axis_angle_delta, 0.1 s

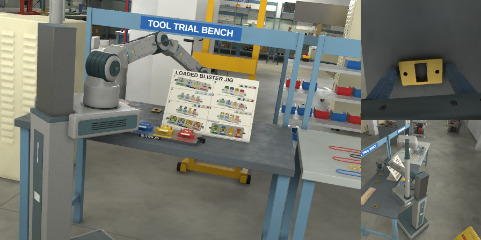R 732 120 854, -1 1 -100, -67 -74 0, 84. Base. Camera -876 -1470 1423, 66 70 -26, 74 -66 11

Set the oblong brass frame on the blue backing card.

position: 0.0 0.0 0.0; gripper: 6.0
base: 0.0 0.0 0.0
